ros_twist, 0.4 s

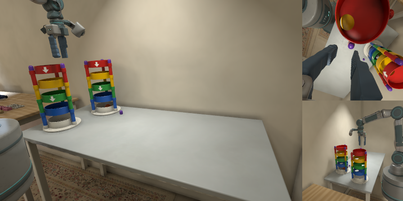R 453 -46 406, 1 0 -100, 98 22 1, 42. Base. Camera -182 -865 397, 86 43 -28, 43 -90 -6

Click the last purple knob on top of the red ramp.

twist: {linear: {x: 0.027, y: -0.185, z: -0.064}, angular: {x: -0.07, y: -0.03, z: 1.03}}
gripper: {position: 0.042}
cmd_vel: {linear: {x: 0.000, y: 0.000}, angular: {z: 0.000}}
